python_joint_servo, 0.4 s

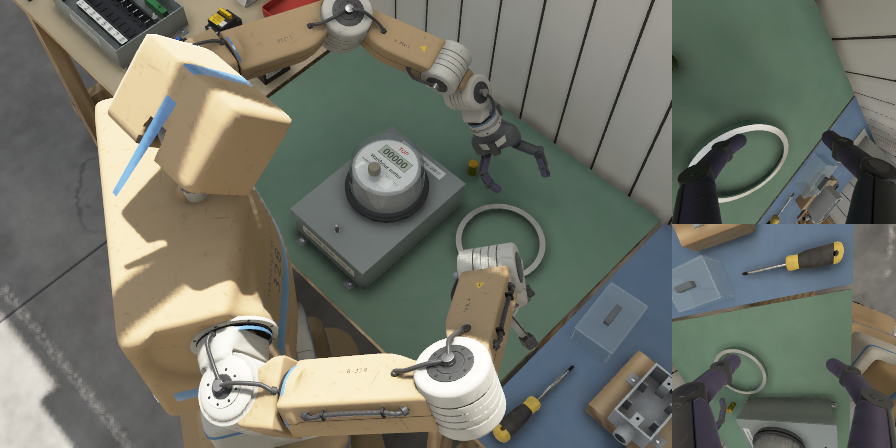R joints 116 24 -119 100 -56 15 -29, 438 -162 178, 12 18 -98, -95 -28 -17, 96, tips 0 -57 146, 0 56 147. L joints 90 19 -114 60 -33 9 -59, 606 148 87, 41 -38 -83, 84 -21 51, 85, tips 0 51 146, 0 -51 147. Torso joints 534. Base. Camera 128 -659 1439, 6 51 -86, 97 -23 -6
right.servo_j([2.031, 0.415, -2.078, 1.753, -0.975, 0.261, -0.506])
right.gripper.move(0.096)
right.move_thumb(0.000, -0.057, 0.146)
right.move_index(0.000, 0.056, 0.147)
left.servo_j([1.565, 0.331, -1.997, 1.045, -0.579, 0.156, -1.030])
left.gripper.move(0.085)
left.move_thumb(0.000, 0.051, 0.146)
left.move_index(0.000, -0.051, 0.147)
torso.move(0.534)
base.move(0.000, 0.000, 0.000)

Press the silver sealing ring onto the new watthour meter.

right.servo_j([1.746, 0.314, -2.000, 1.446, -0.796, 0.211, -0.336])
left.servo_j([1.528, 0.318, -2.008, 0.953, -0.546, 0.239, -1.077])
